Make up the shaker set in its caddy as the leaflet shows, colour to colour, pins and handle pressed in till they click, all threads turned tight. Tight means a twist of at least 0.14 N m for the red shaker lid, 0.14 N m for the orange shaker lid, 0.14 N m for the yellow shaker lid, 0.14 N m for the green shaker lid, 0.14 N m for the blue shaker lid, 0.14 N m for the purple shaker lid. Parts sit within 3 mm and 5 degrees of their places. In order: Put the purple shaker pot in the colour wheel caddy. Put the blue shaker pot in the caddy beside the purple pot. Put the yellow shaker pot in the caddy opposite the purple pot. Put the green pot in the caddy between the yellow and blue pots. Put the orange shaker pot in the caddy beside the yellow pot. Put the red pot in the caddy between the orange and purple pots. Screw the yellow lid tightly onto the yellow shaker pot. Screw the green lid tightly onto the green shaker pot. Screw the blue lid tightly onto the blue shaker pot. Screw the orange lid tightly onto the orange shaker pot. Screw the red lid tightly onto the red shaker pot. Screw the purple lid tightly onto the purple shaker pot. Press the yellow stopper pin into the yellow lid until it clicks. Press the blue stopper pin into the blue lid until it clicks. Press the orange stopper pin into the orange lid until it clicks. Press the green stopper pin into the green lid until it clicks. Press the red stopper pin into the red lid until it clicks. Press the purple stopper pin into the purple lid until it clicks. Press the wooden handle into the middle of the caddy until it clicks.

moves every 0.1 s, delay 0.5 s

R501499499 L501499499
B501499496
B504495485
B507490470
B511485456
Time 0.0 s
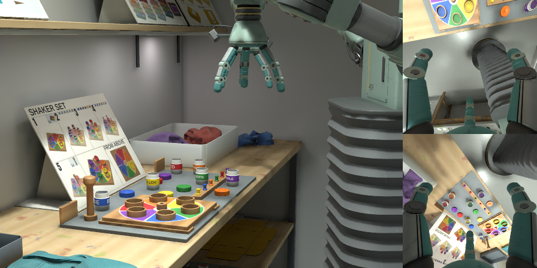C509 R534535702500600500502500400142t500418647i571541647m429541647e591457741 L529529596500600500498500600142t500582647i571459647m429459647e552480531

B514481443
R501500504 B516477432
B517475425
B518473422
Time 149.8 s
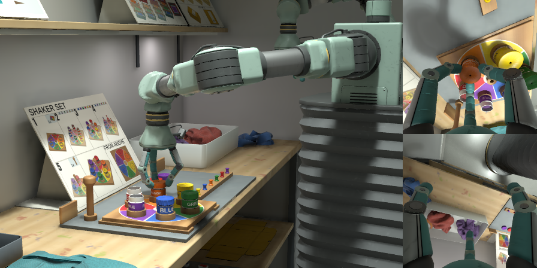C509 R577535773500600500451500413142t500418647i571541647m429541647e645457778 L474593622500600500598500481036t500527645i522487645m477488645e511518564

L502496499500458500500t500502501i503498501m498498501
L502496499500444500500t500502501i503498501m498498501
L501496500500435500500t500502501
L501497500500431500500i502499501
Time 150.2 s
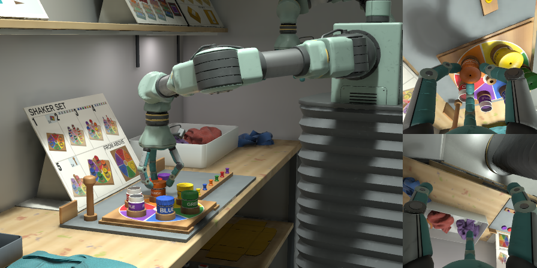C509 R577535773500600500451500413142t500418647i571541647m429541647e645457778 L474593622500600500599500483042t500529645i524486645m474486645e511518564

L501498500500431500500t500501500m499499500
L501499500500431500500
L501499500500431500500
L501499500500431500500
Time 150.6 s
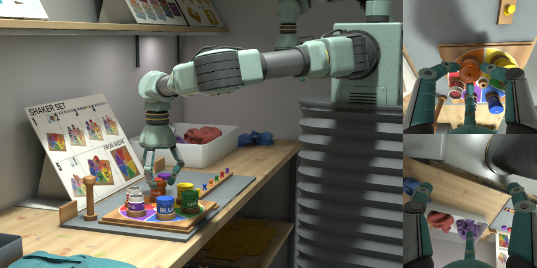C509 R577535773500600500451500413142t500418647i571541647m429541647e645457778 L474592622500600500597500525046t500531646i527484646m473485646e512519563

L501499500500431500500
L501499500500431500500
L501499500499430500500
L501498500499430500500
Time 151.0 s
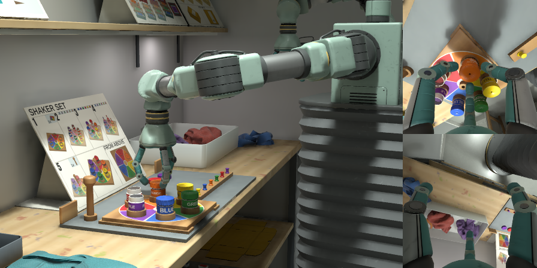C509 R577535773500600500451500413142t500418647i571541647m429541647e645457778 L474592622500600500548500588049t500532646i528484647m472484646e512521563

L501498500500431500500
L501499499500431501500
L501499499500431501500
L501499499500431500500
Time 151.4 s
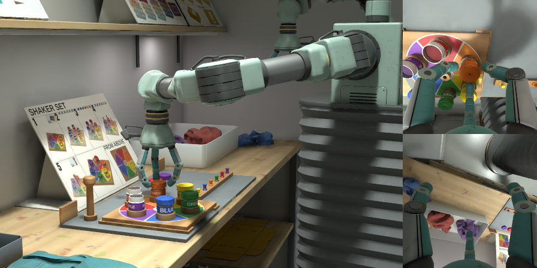C509 R577535773500600500451500413142t500418647i571541647m429541647e645457778 L474592622500600500469500595050t500533646i528484647m472483646e512524563

L501498500500431500500
L501498500500431500500
L501499500500431500500
L502499500500431500500
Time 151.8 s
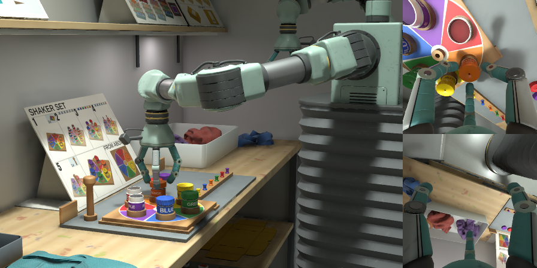C509 R577535773500600500451500413142t500418647i571541647m429541647e645457778 L474592622500600500409500542050t500533646i528484647m472483646e513527563

L502499500500431500500
L501499500500431500500
L501499500500431500500
L501499500500433500500
